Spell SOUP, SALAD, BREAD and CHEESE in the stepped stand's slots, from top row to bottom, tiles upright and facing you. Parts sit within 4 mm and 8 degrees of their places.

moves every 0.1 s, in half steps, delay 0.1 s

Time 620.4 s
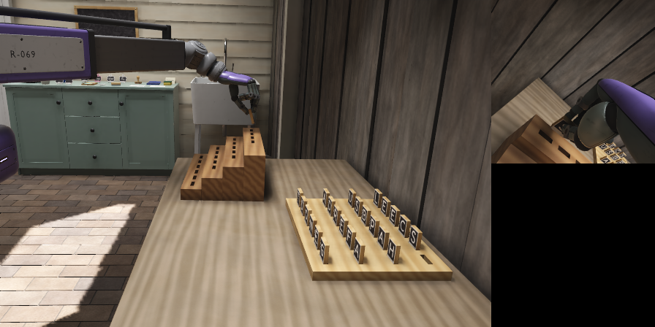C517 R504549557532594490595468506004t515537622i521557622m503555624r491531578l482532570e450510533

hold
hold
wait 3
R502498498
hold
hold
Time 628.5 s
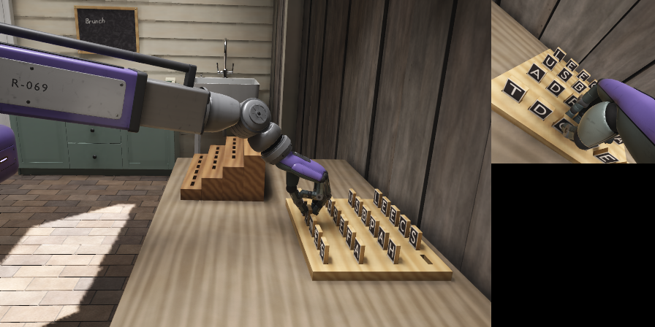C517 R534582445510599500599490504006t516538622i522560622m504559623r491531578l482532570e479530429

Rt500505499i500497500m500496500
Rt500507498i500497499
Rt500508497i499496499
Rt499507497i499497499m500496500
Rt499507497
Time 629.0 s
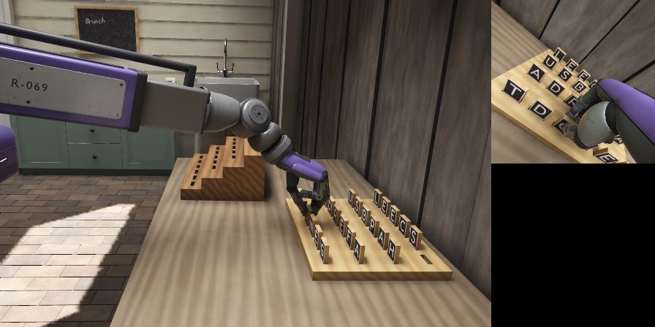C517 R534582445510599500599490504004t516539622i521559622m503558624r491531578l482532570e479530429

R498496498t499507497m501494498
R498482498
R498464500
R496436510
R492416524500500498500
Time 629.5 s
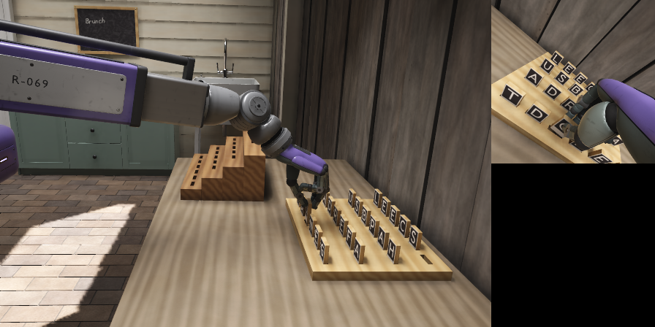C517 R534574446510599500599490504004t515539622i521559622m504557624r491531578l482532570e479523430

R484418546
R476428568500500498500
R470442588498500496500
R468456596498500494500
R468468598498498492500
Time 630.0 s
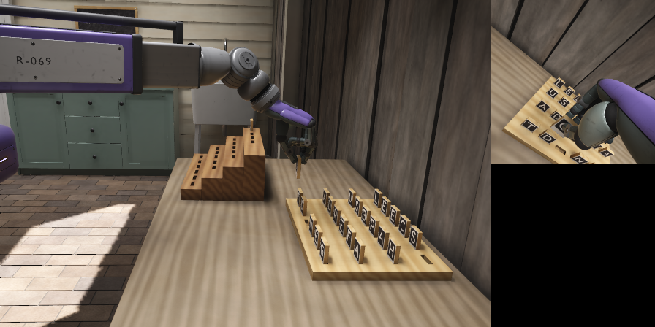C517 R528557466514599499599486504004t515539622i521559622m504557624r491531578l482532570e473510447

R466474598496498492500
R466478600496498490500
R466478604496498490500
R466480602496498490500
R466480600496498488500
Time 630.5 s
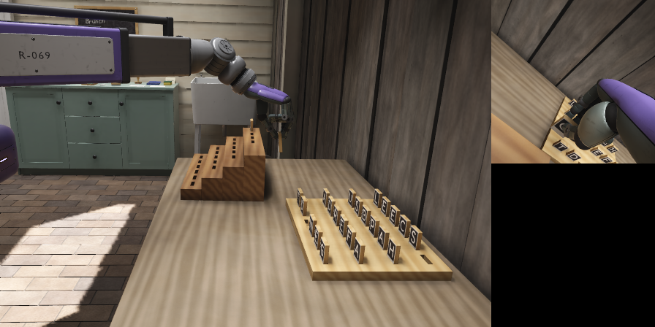C517 R519551493523597495597478506004t515539622i521559622m504557624r491531578l482532570e463507472

R466478602496500490500
R466478602496500490500
R466480602498498492500
R466480600498498492500
R466482600498498494500
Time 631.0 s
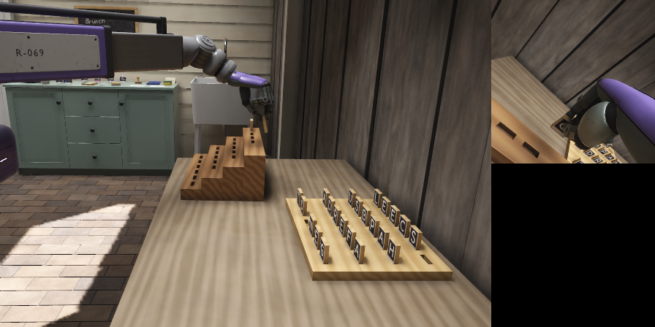C517 R510545522531595491595469508004t515539622i521559622m504557624r491531578l482532570e454506499

R468490602
R470508594500500498500
R474526580
R484536550
R492534518
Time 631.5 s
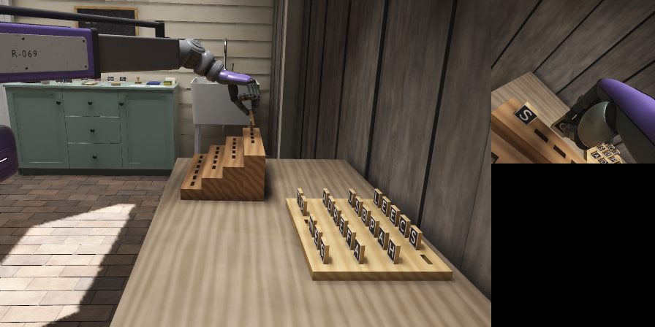C517 R503550545533594490594467508004t515539622i521559622m504557624r491531578l482532570e449510521

R498520502
hold
hold
hold
R500502498498494498500
R498506498498490498500
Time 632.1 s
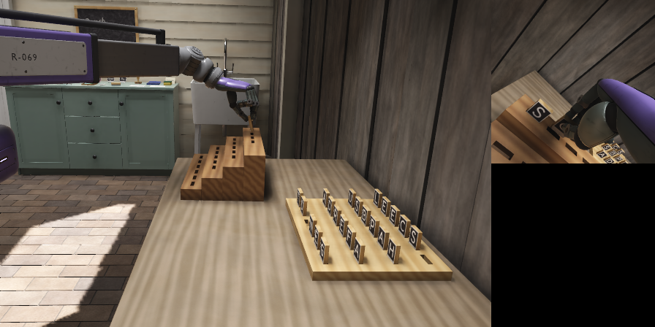C517 R503552545533594491594467509004t515539622i521559622m504557624r491531578l482532570e448513521

R498506496498492498500
R500504496
R498502500
R496500502
R494500502
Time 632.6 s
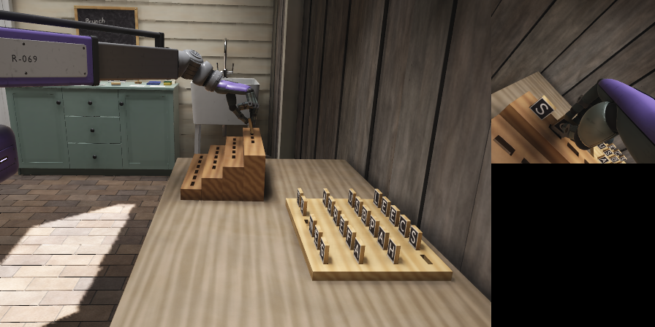C517 R503554545535593491593466514004t515539622i521559622m504557624r491531578l482532570e448514520

R496500502502500502500
R504502498506502514500
R514504492512502526500
R520508488516502530500
R518510488516500528500
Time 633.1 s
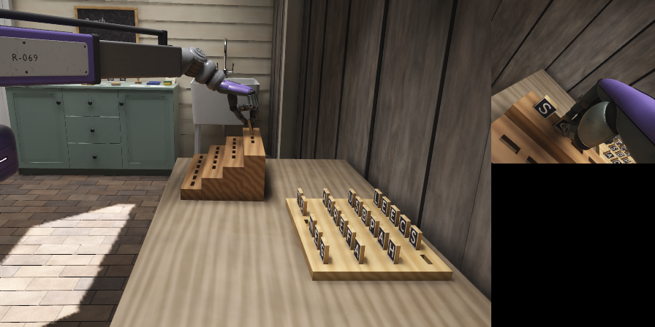C517 R504556545523597496597478511004t515539622i521559622m504557624r491531578l482532570e455511517

R510506490510500516500
hold
R500498498
R500498498500500500500
Rt498492500i500503500m500504500
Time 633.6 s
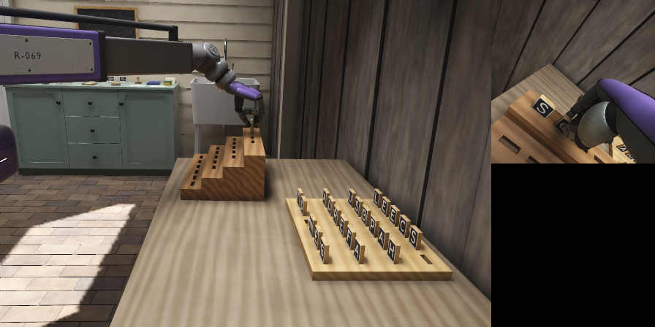C517 R505557544513599502599487510004t515539622i521559622m504557624r491531578l482532570e458510515

Ri499503500
Rt499492499i499503500
Rt499493500i500505501m500504500
Rt499498500i501500500
Ri501497500m500503500
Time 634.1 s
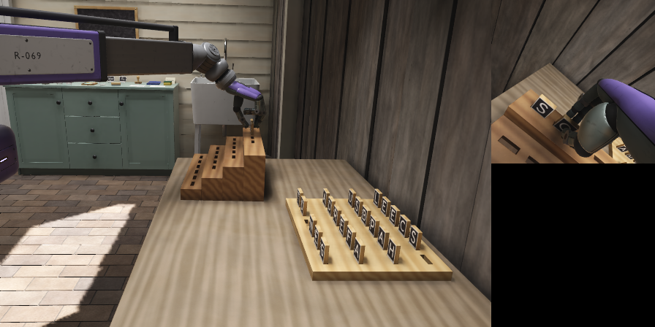C517 R505557544513599502599487510020t513529622i520564622m504563624r491531578l482532570e458510515

Ri500497500m500501499
Rt500501500
Ri500502501
hold
hold
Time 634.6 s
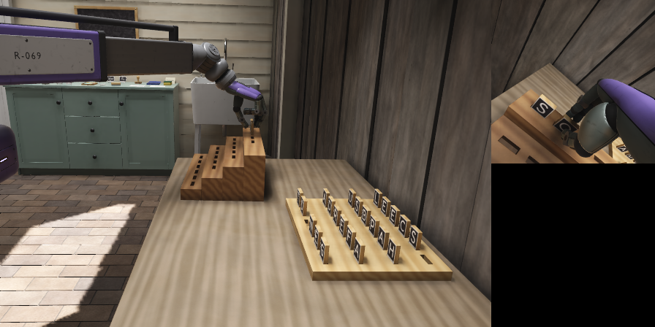C517 R505557544513599502599487510018t513530622i521563623m504564623r491531578l482532570e458510515

Ri500501500
hold
Rt502500500i502501500m501500500
R500486498t502499500i503502500m502502500
R500472498
R510458484
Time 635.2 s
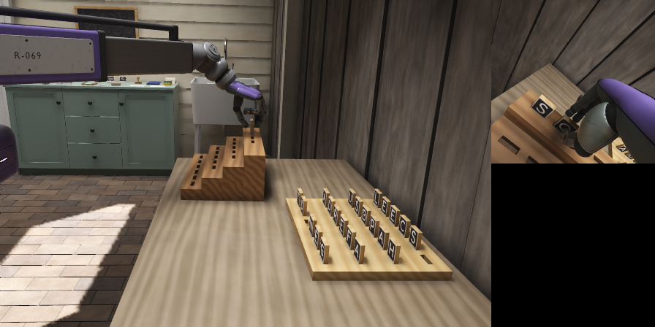C517 R505555544513599502599487510021t515530622i523565623m506565623r491531578l482532570e458508515

R526450464
R542468444
R558494426
R562516420500502502500
R562524420
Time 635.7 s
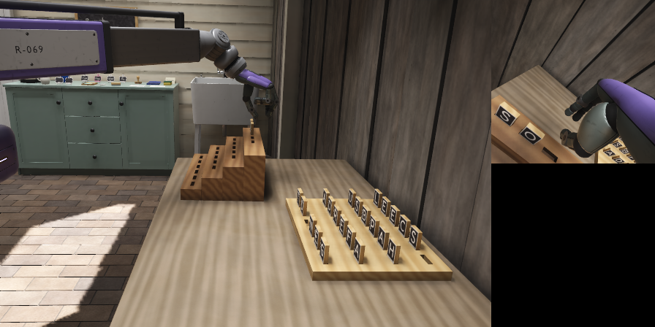C517 R516549531513599502599487510021t515529622i524565623m506566623r491531578l482532570e469504501

R562526422500502500500
R562528420500504500500
R562528420
R560526420498502500500
R562526420498504500500
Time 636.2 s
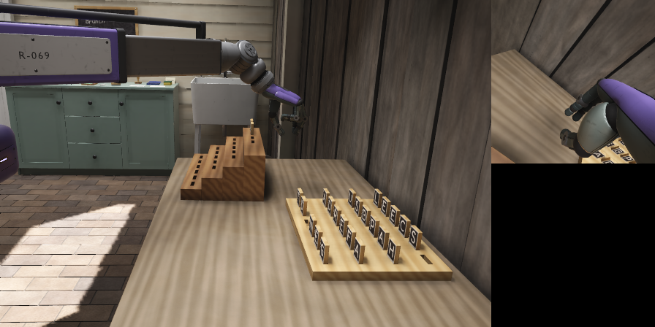C517 R533557510511599502599488507021t515529622i524565623m506566623r491531578l482532570e484510483

R560528422500504500500
R560528422
R562526420500502500500
R560526420
R560528422500502500500
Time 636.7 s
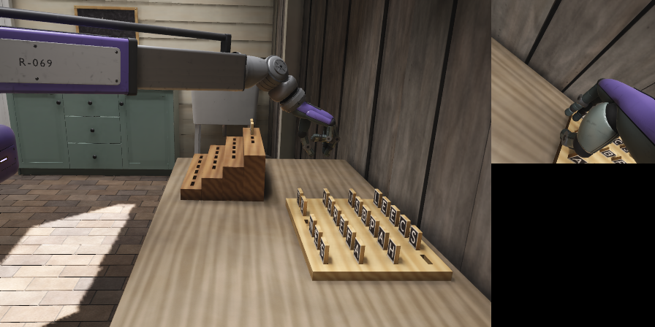C517 R550565489511599501599489505021t515529622i524565623m506566623r491531578l482532570e498517466

R558528426
R552530430
R538530448
R520528470
R508516486
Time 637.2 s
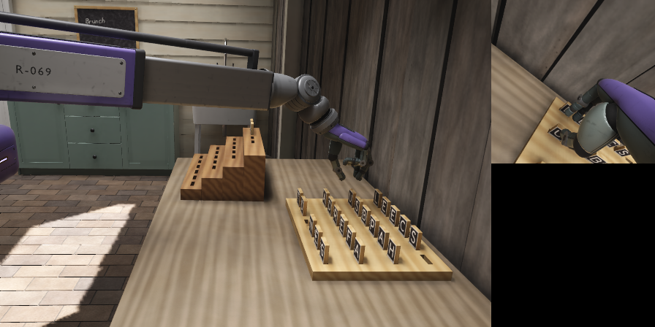C517 R564574472510599501599490505021t515529622i524565623m506566623r491531578l482532570e509525454

hold
R498498498
hold
R498498498
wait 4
R496512500500502500500
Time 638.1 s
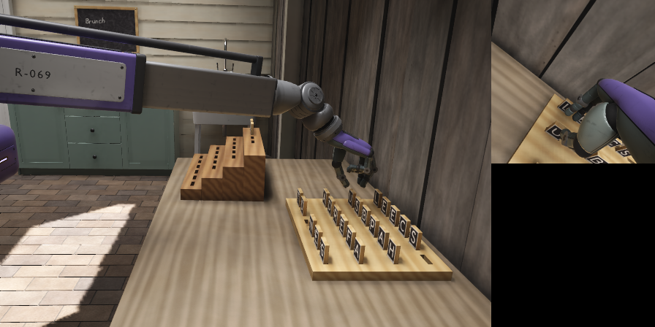C517 R564576471511599501599489504021t515529622i524565623m506566623r491531578l482532570e510526453

R496528500
R498528500
R498518498
R498508498
R498502498
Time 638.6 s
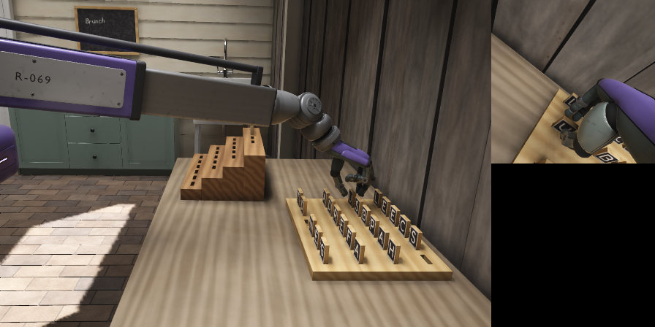C517 R564582471511599501599489504021t515529622i524565623m506566623r491531578l482532570e509531454

hold
hold
Rt501507500i498496499m498497500
Rt501507501i498495499
Rt501508500m498496500
Rt501506500i499497499m499496500
